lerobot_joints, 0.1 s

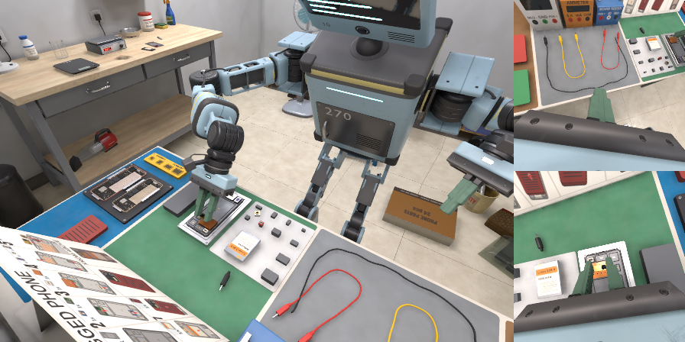R joints 114 35 -87 92 -121 75 61, 661 -180 905, 52 -1 -86, -1 -100 0, 23. L joints 94 81 -41 134 85 -74 -153, 457 305 1042, 58 -27 -77, -44 -90 -1, 0. Torso joints 374. Base. Camera 984 209 1452, -63 -44 -64, -57 82 0
{"right_j1.pos": 114.5, "right_j2.pos": 35.0, "right_j3.pos": -86.5, "right_j4.pos": 91.6, "right_j5.pos": -120.9, "right_j6.pos": 74.5, "right_j7.pos": 60.6, "right_grip.pos": 21, "left_j1.pos": 93.8, "left_j2.pos": 81.1, "left_j3.pos": -41.4, "left_j4.pos": 134.3, "left_j5.pos": 85.5, "left_j6.pos": -73.9, "left_j7.pos": -152.5, "left_grip.pos": 0, "t1.pos": 374.0, "forward.pos": 0.0, "left.pos": 0.0, "turn_left.pos": 0.0}

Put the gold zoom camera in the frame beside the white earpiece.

{"right_j1.pos": 114.2, "right_j2.pos": 35.2, "right_j3.pos": -86.6, "right_j4.pos": 91.1, "right_j5.pos": -121.1, "right_j6.pos": 73.9, "right_j7.pos": 60.1, "right_grip.pos": 17, "left_j1.pos": 93.8, "left_j2.pos": 81.2, "left_j3.pos": -41.4, "left_j4.pos": 134.3, "left_j5.pos": 85.5, "left_j6.pos": -73.9, "left_j7.pos": -152.5, "left_grip.pos": 0, "t1.pos": 373.9, "forward.pos": 0.0, "left.pos": 0.0, "turn_left.pos": 0.0}
